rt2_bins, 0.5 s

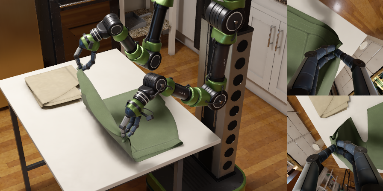R 575 -147 247, 41 0 -91, -86 33 -39, 0, tips 0 -5 146, 12 11 147, -12 10 146. L 570 247 134, 42 1 -91, 85 35 39, 0, tips 0 7 145, 12 -8 146, -12 -7 147. Base. Camera 1229 1531 1287, -42 -72 -56, -86 50 0

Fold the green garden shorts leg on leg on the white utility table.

0 124 128 130 128 128 128 255 128 128 128 128 128 128 128 128 128 125 128 130 128 128 128 255 128 128 128 128 128 128 128 128 128 34 128 128
